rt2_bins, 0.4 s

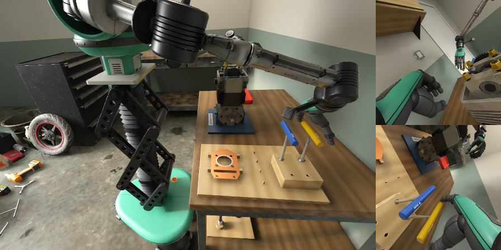R 635 -259 937, 46 6 -89, -14 99 0, 96, tips 14 -11 122, 22 117 119, 4 135 117, -15 130 111, -34 115 94. L 534 166 1041, 32 -49 -81, -42 69 -59, 16, tips 15 -31 124, 21 -62 125, 4 -62 125, -12 -63 122, -28 -65 109. Base. Camera 313 -736 1242, -11 85 -51, 99 9 -6

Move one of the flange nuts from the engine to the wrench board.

0 127 128 144 128 128 128 0 128 128 128 128 128 128 128 128 128 128 128 128 128 128 128 128 128 128 128 128 128 212 128 128 128 128 128 128 128 128 128 128 128 128 128 128 128 128 128 128
